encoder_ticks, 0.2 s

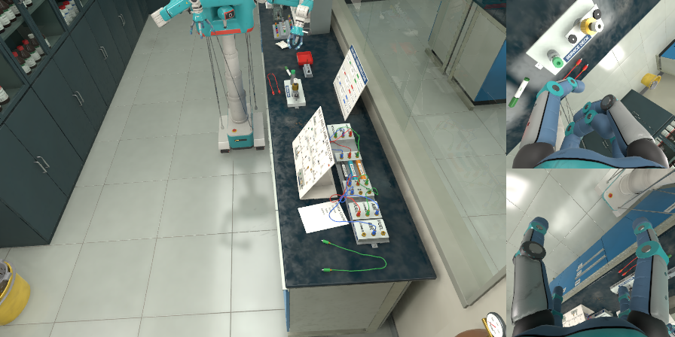R joints 86 40 -46 102 99 -115 -8, 400 -120 1290, 0 0 -100, 0 100 0, 126, tips 0 -73 123, 72 0 123, 0 72 123, -72 0 123. L joints 25 79 -13 99 -87 77 26, 469 452 1161, 35 -30 -89, 94 17 31, 0, tips 0 -18 96, 20 0 123, 0 17 68, -20 0 123. Torso joints 615. Base. Camera 2452 221 2226, -67 -4 -74, 3 100 -8
3022,2499,1524,3214,3174,738,1962,126,0,-73,123,72,0,123,0,72,123,-72,0,123,2331,2949,1902,3175,1059,2921,2341,0,0,-18,96,20,0,123,0,17,68,-20,0,123,615,0,0,2048

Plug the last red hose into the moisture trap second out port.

3022,2498,1524,3212,3173,738,1960,126,0,-73,123,72,0,123,0,72,123,-72,0,123,2333,2948,1900,3173,1058,2922,2341,0,0,-23,85,19,0,123,0,18,79,-20,0,123,615,-38,0,2048
